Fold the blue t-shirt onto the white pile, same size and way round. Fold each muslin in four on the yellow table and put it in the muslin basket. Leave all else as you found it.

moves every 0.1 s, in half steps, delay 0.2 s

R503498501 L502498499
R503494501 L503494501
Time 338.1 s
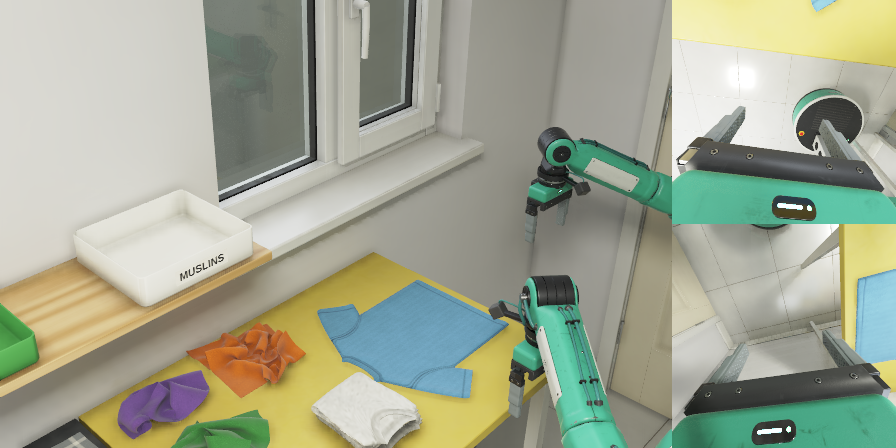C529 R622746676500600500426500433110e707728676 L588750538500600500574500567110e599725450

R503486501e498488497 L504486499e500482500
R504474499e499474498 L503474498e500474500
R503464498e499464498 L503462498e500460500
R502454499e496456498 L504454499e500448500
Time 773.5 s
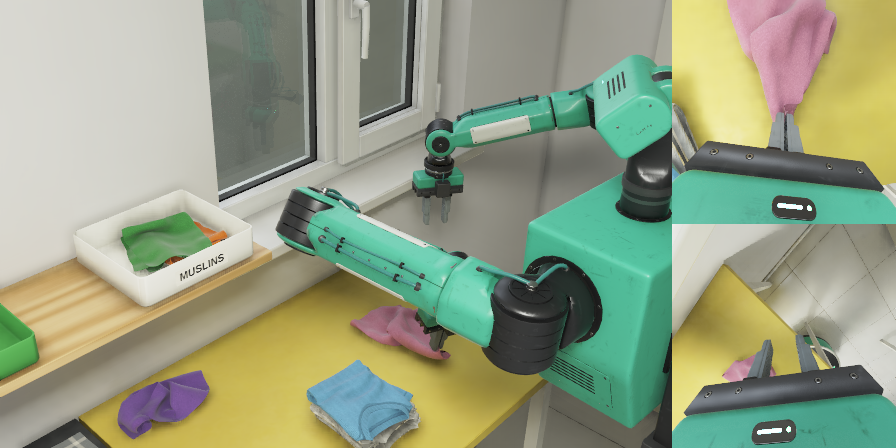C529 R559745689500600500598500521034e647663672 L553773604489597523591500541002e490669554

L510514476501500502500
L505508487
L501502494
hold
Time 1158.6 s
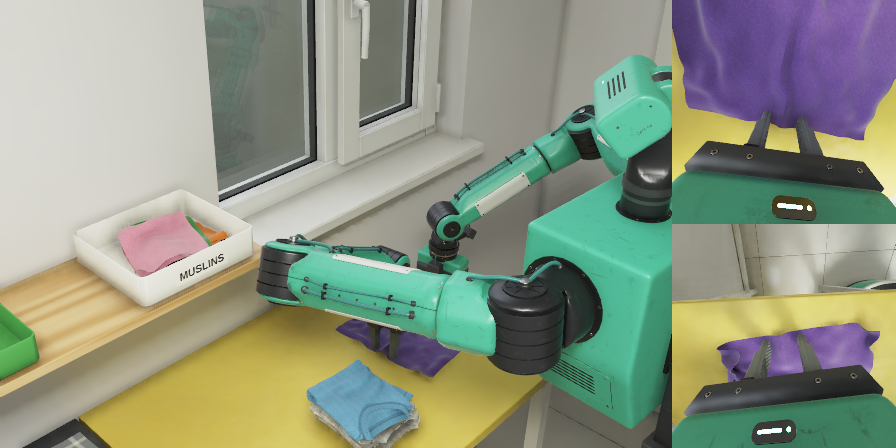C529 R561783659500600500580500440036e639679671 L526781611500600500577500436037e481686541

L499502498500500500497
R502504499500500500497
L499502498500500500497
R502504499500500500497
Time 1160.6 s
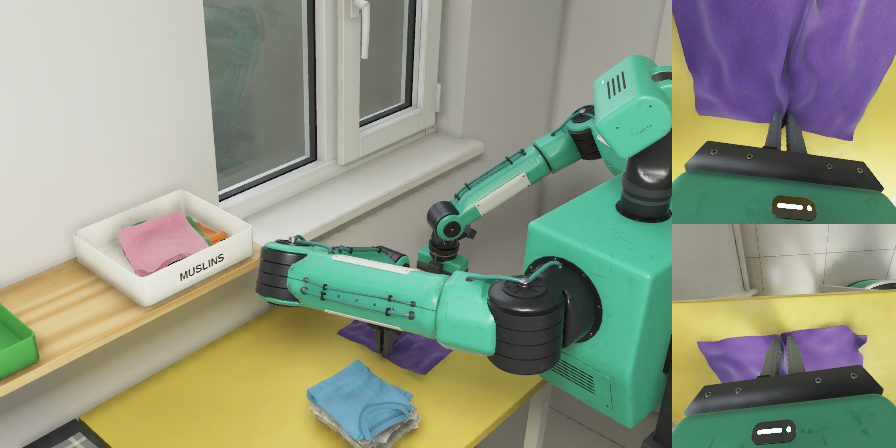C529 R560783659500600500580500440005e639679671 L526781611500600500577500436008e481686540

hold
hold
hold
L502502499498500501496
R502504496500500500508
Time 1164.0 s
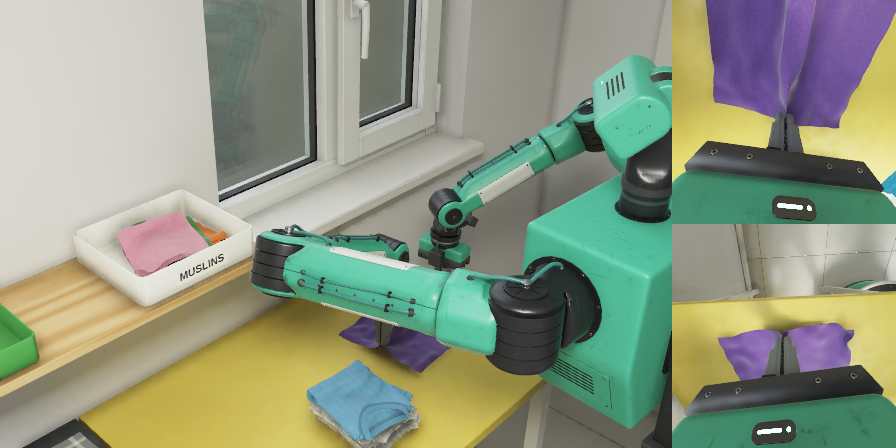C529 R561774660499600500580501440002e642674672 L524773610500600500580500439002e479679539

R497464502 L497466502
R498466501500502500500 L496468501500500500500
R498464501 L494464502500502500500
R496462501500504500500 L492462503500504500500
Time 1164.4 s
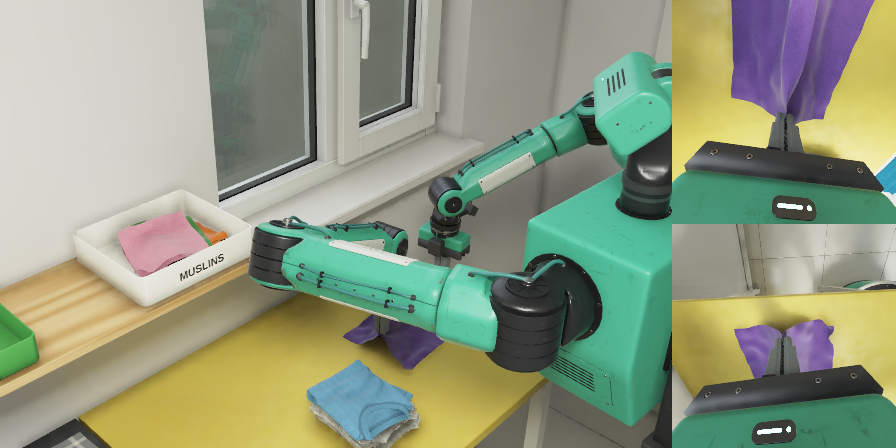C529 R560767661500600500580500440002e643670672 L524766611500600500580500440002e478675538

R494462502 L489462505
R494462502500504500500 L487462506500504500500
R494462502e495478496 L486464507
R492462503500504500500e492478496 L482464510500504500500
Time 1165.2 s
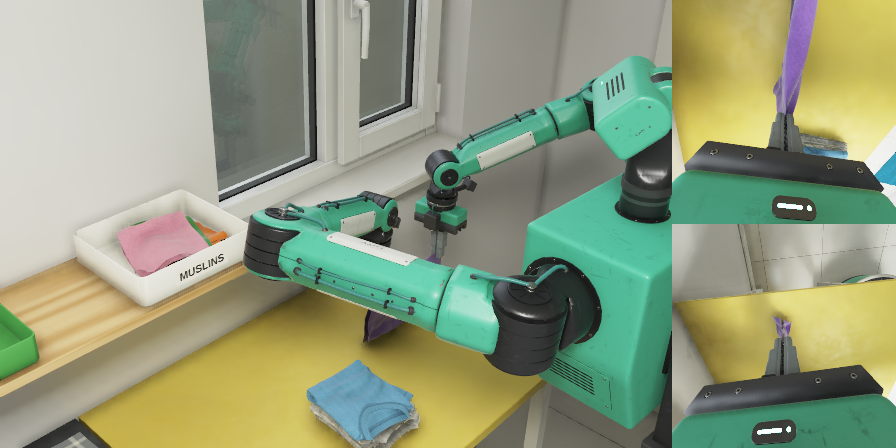C529 R557752662499600500577500436002e644663671 L518750615500600500577500436002e477669535

R491478504500506500500 L480480514501506502500
R489482505500508500500 L479480515500508500500
R487482506500506500500 L477480516500506500500e505490507
R486482507500506500500 L477484516500506500500
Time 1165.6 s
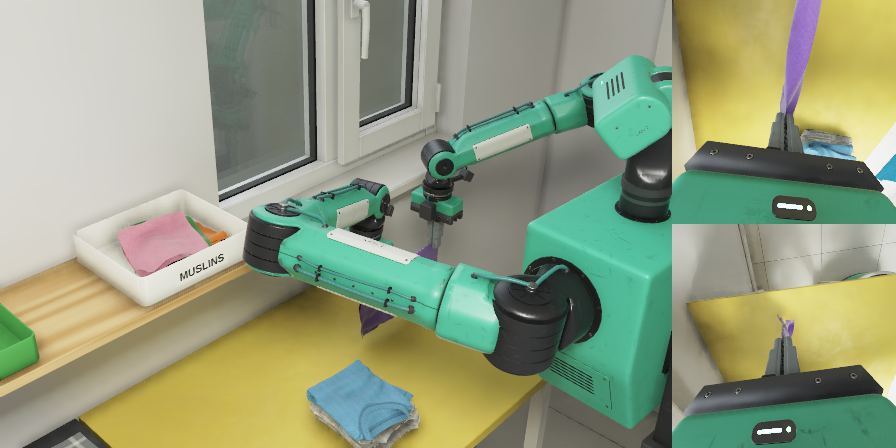C529 R555746664500600500575500434002e643661671 L514745618500600500575500434002e477667535

R487484506500506500500 L477486516500506500500
R487488506501506502500 L477488516500506500500
R488492508501506502500 L479490515501506502500
R488494508500506500500 L481494515501506502500
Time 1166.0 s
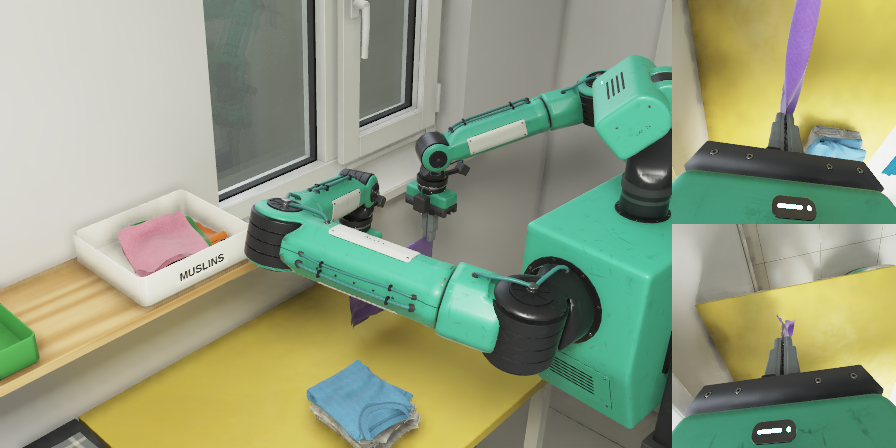C529 R552743666500600500571500430002e641660670 L509742622500600500571500430002e478665536

R491496508500504500500 L483496514
R493498507 L487500513500502500500
R493502507500502500500 L491502511500504500500
R493504505500504500500 L491504508
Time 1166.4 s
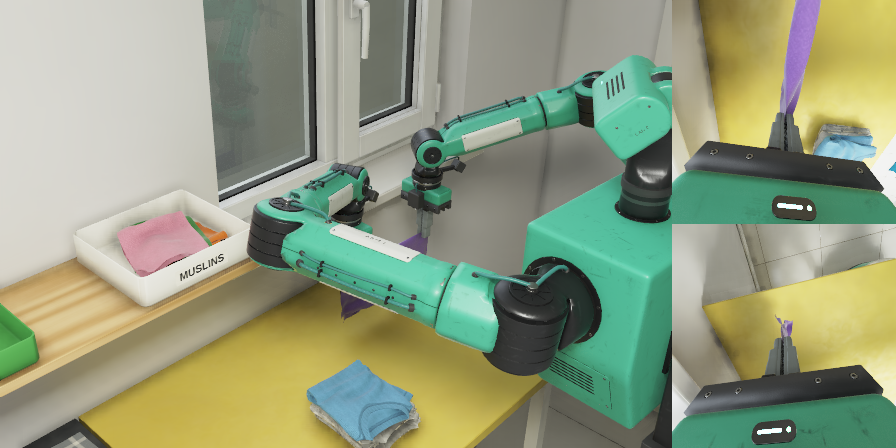C529 R550742668500600500569500427002e639660670 L504741626500600500569500427002e479666538

R495504503 L492504506
R495502503 L493504505
R498500501 L497500502
L500498500
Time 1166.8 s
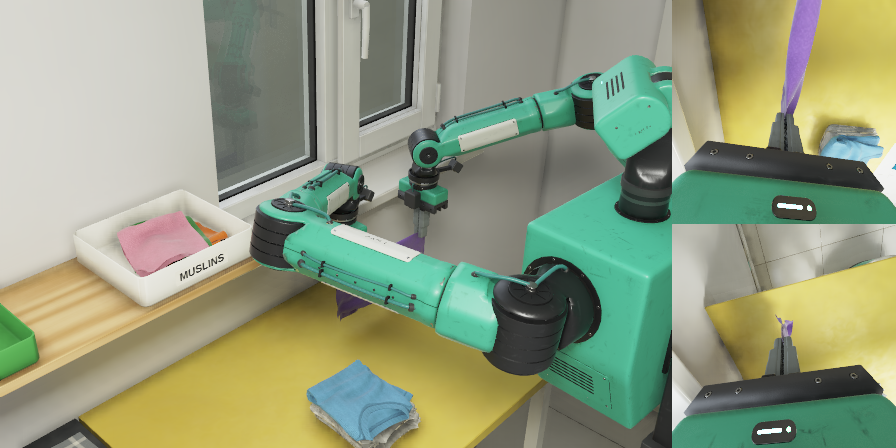C529 R548743669500600500568500426002e638661670 L502742628500600500567500426002e480667539

R502498499
hold
hold
hold
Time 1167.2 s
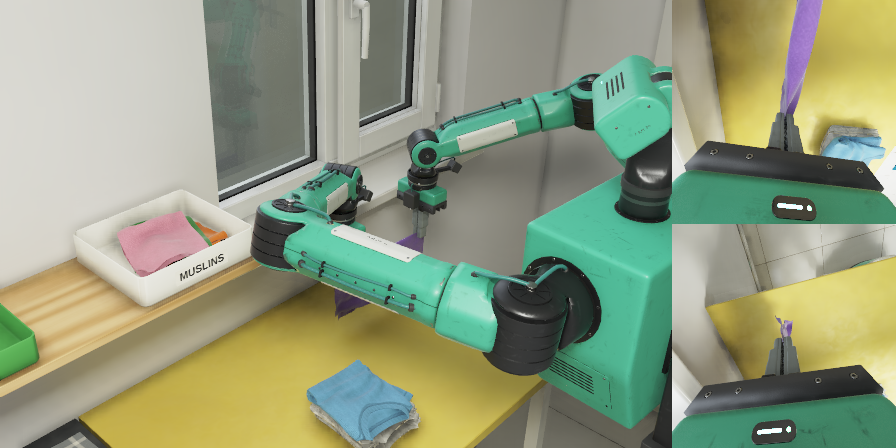C529 R548743670500600500568500426002e637661670 L501742629500600500568500426002e480667540

hold
hold
hold
hold
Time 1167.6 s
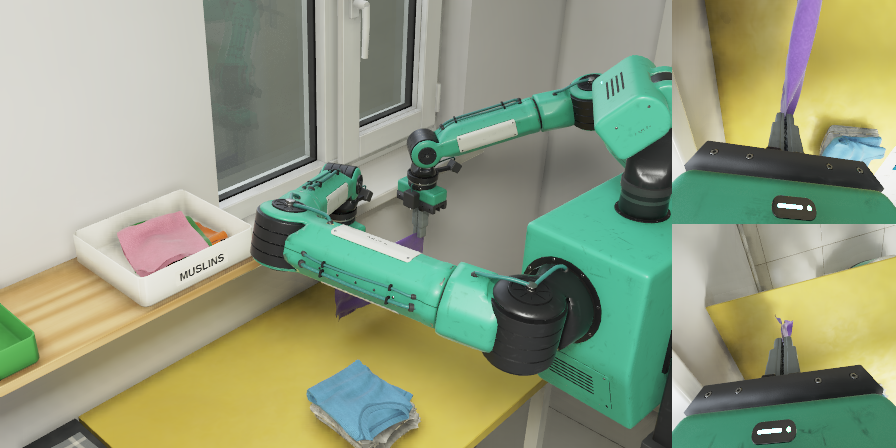C529 R548743670500600500568500426002e637661670 L501742629500600500568500426002e480667540

hold
hold
hold
R502504496503502501500 L502504496501502502500
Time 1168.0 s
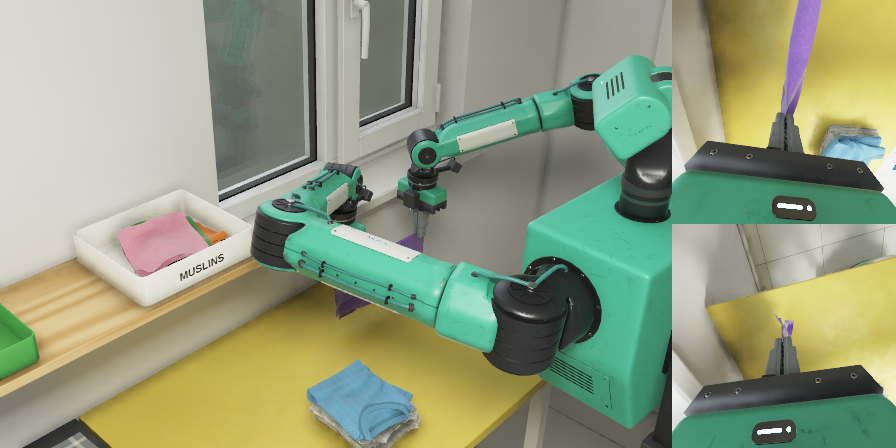C529 R548743670500600500568500426002e637661670 L501742629500600500568500426002e480667540

R505512494504502502500e497500499 L504512495502502503500
R507516493505500504500 L504516492505500504500
R507516493506500505500 L506516491506500505500
R509518492506500505500 L506518488506500505500
R510518490506500505500 L508520487506500505500e498504497
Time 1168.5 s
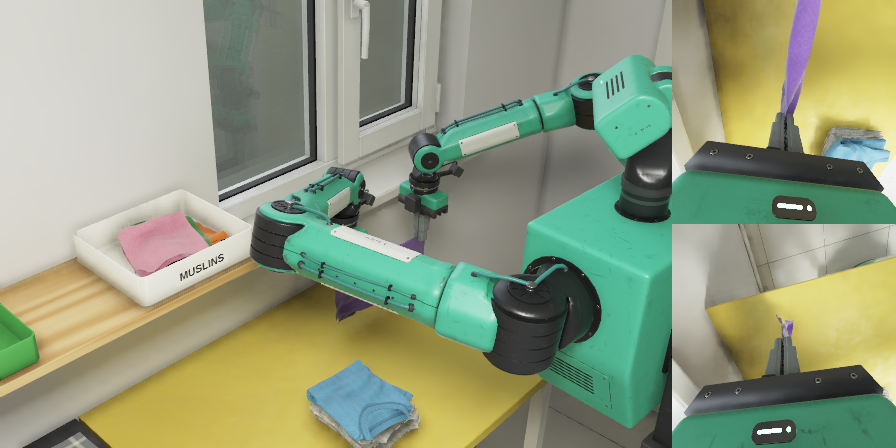C529 R548746669498600502567503426002e638661670 L502745628498600502567503426002e479668539

R511520488506500505500 L511520488506500505500e499502498
R513520487507500507500 L513518487506500505500
R514520485507500507500 L515520483506500505500
R516520481506500505500 L517520479507500507500
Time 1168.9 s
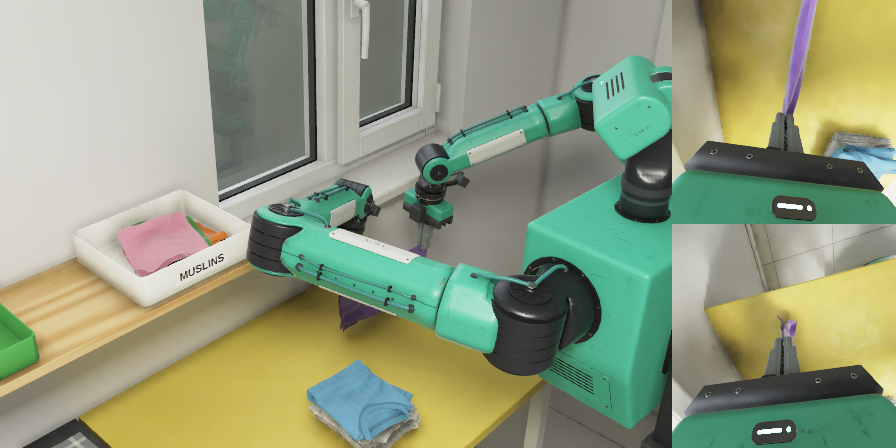C529 R550751667494600507567509426002e640662670 L504749626494600506567509426002e478668537

R520520479506500505500 L519520478507500507500
R521520478507500507500 L519520478506500505500
R521522478507500507500e508504502 L519522478506502505500
R519524478506500505500 L520524476507502507500
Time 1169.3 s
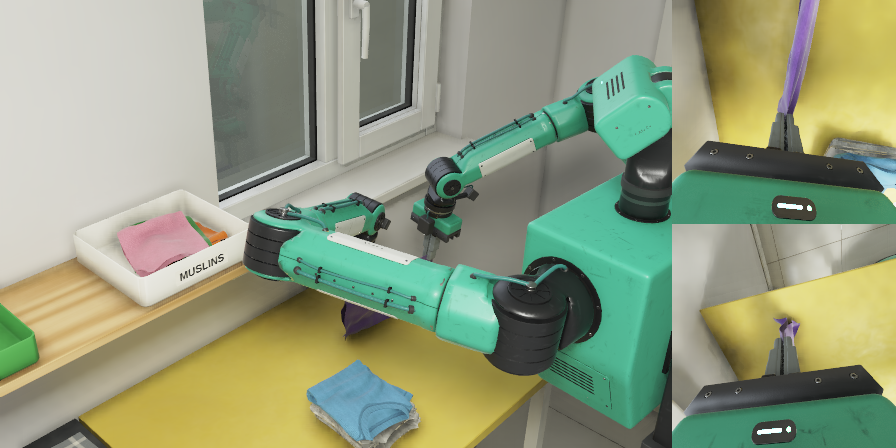C529 R553755664489599512566516427002e644663671 L507754622489599512566516427002e477670535

R519524478506500505500 L520524476509500506500
R520524476507500507500 L519524478508500504500e499508498
R521524478507500507500 L519524478506500505500
R520524479507500507500 L521524478507500507500
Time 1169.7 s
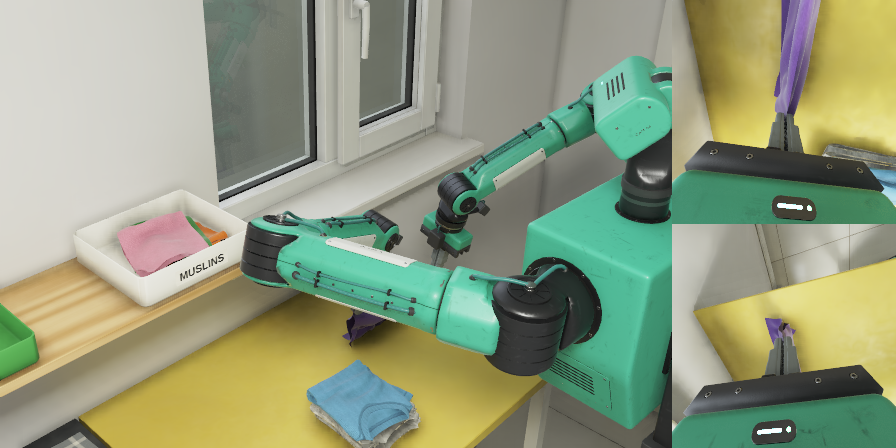C529 R558761659485597517565523428002e646665672 L511759618485597517565523428002e476672533

R520524476507500507500 L522524475507500507500
R520522476507500507500 L520522476507500507500
R520522476507500507500 L520522476507500507500
R521522478506500505500 L520522476507500507500
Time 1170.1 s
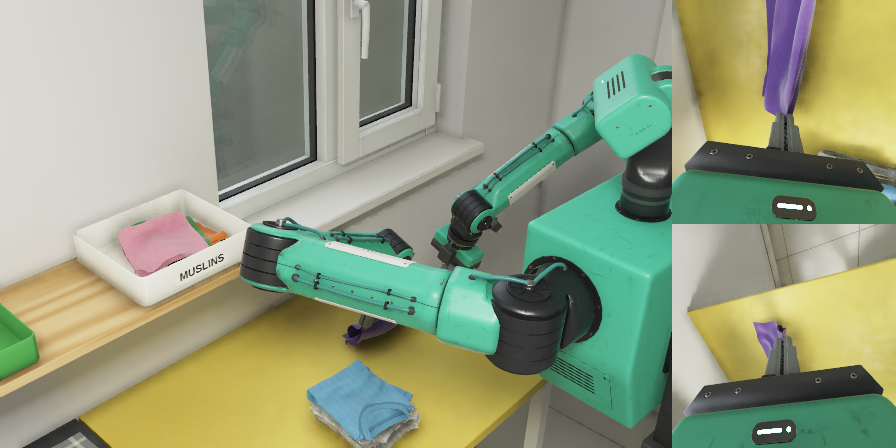C529 R562767655479595522564530429002e648668672 L515765613480595522564530429002e476674533

R520520479506500505500 L520522476506500505500
R519520478506500505500 L520520476505500504500
R520520476505500504500 L520518479505500504500
R520516479505500504500 L518518480506500505500e506516508
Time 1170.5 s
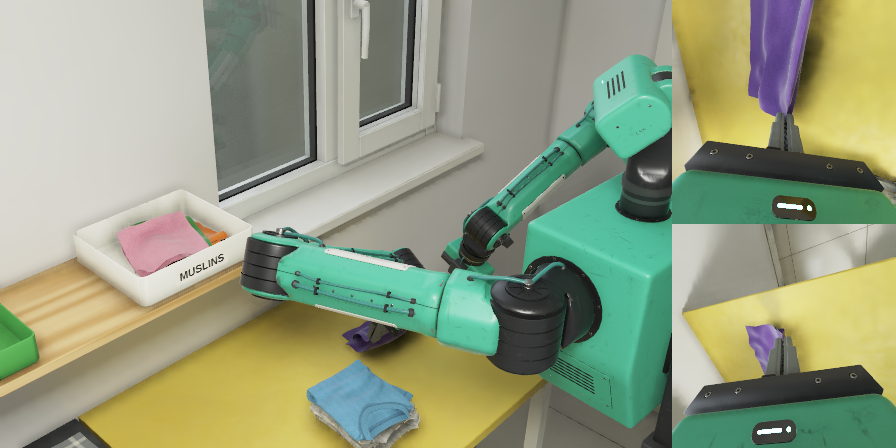C529 R566772650475593527562537431002e650673673 L520770608475593527563537431002e476678533

R518516480505500504500 L517516479505500507500
R516516481505500504500e497516499 L517514479503500505500
R516514481505500504500 L516514481504500502500
R515510483505500504500 L515512483504500502500
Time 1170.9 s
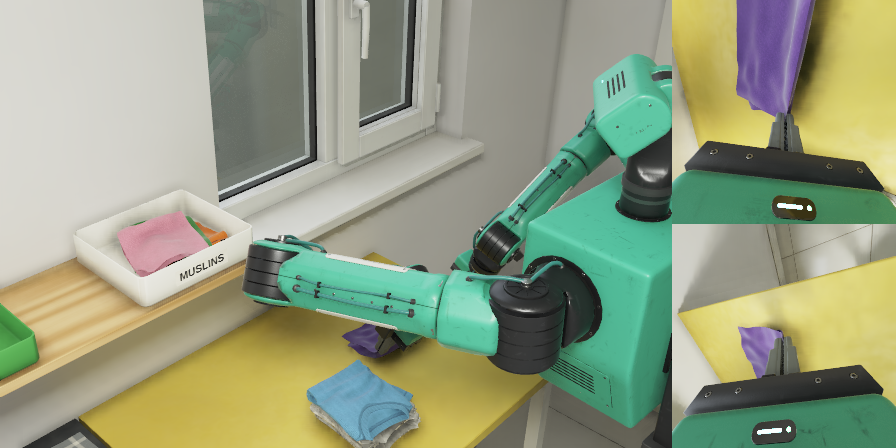C529 R570776646472591530561541433002e652678673 L523775604472591531561542433002e476682534

R513510484505500504500 L513510484505500504500
R513510484 L514510485
R513508487502500503500 L513508487502500503500
R509506492e512520499 L509506489502500503500
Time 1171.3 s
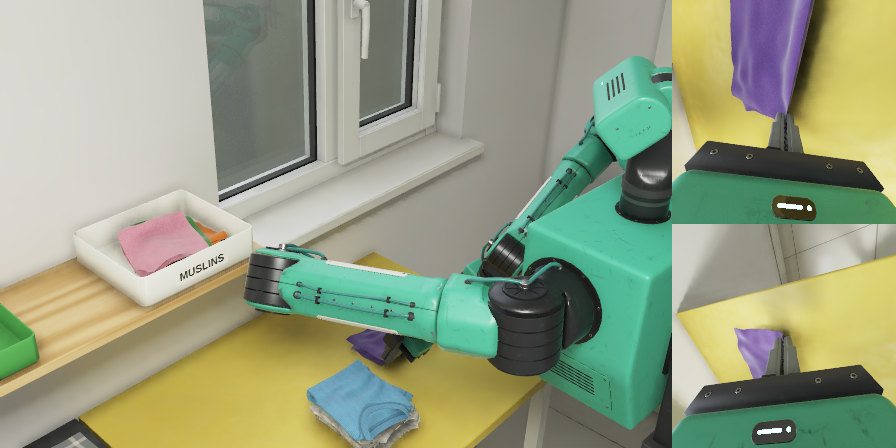C529 R573779642470589534560545434002e652681673 L527778600470589533560545434002e477686534

R505504494503500501500e510518500
Re503508501 L502500496
R501498497
hold
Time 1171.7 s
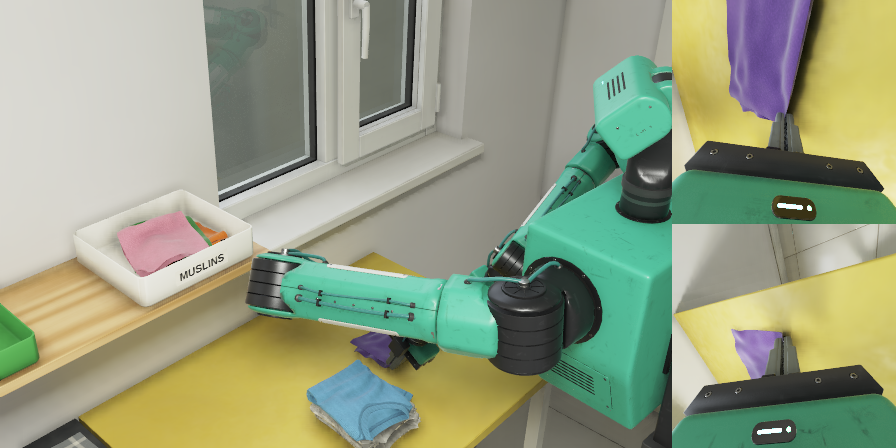C529 R575781640469588535559547435002e654685672 L529779598468588535559547435002e477688534

hold
R502494496 L502494496
R505492494 L504492492
R509490492 L506490491
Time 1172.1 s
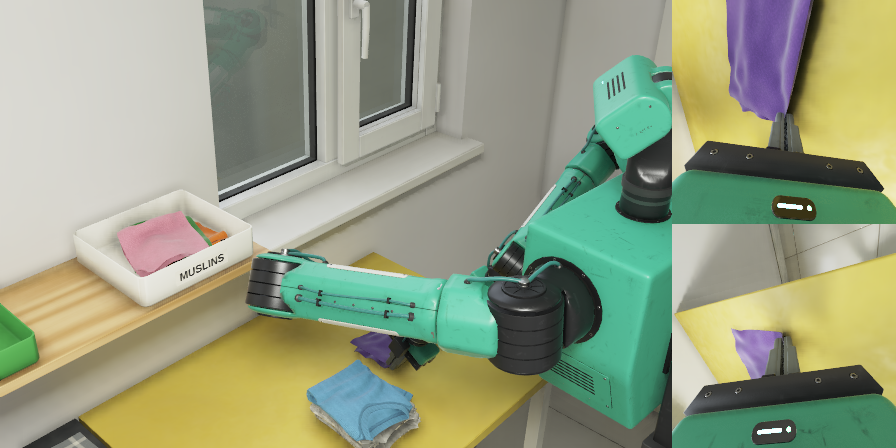C529 R575781640469588535560547435002e653685672 L529779598468588535559547435002e477688534

R509490489 L508490490
R509492489 L509492489
R511496488 L511496488e499496503
R511500488 L511500488
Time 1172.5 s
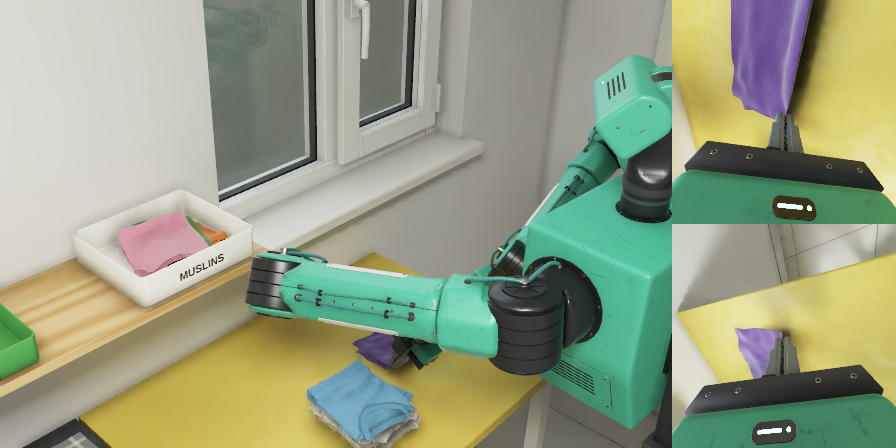C529 R577779638469588535559547435002e654685673 L530778596468588535559547435002e477687534

R511502488 L511502488
R511504488 L511504488
R509504489 L509504489
R508504490 L509506489
